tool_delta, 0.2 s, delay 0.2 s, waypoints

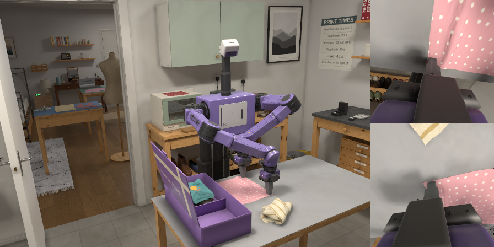R 404 772 1353, 0 100 0, -90 0 -43, 0. L 306 772 1561, 0 100 0, -90 0 -43, 0. Base. Camera 786, -1 27 96, 100 5 0

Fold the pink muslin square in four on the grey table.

R501503486500500500515 L501503486500500500516 B500500499
